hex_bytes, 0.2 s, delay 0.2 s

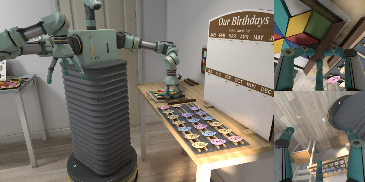R -330 210 892, 0 100 0, 66 0 75, 142, tips 0 -82 147, 71 41 147, -71 41 147. L 204 445 1209, 0 100 1, 96 0 -30, 26, tips 0 21 132, 19 -11 133, -18 -10 132. Base. Camera 468, -1 31 95, 100 4 0

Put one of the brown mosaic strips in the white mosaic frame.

8008008008008008000008008008008008008008008008007FA7FD8037E67F7801D78800800800800800800800800800800800800
